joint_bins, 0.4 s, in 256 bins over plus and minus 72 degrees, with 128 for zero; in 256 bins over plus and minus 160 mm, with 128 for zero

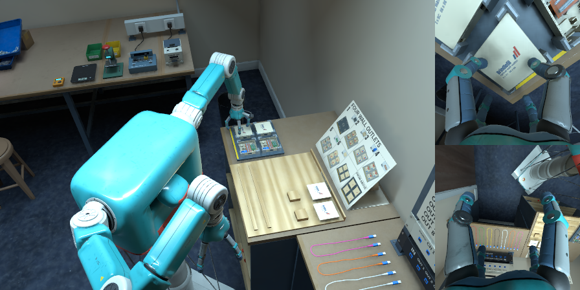R joints 96 53 -49 103 113 -114 -11, 382 -173 1314, 0 0 -100, 0 100 0, 126, tips 0 -73 123, 72 0 123, 0 72 123, -72 0 123. L joints -18 104 -74 80 5 25 -150, -3 736 870, 0 0 -100, 59 -81 0, 89, tips 0 51 123, 50 0 123, 0 -51 124, -50 0 124. Torso joints 568. Base. Camera 682 -598 2170, -38 62 -69, 88 47 -7

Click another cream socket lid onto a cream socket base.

128 127 128 127 128 128 128 255 128 128 128 128 128 128 128 128 128 128 128 128 129 125 128 125 125 128 130 179 128 128 128 128 128 128 128 128 128 128 128 128 128 128 128 128
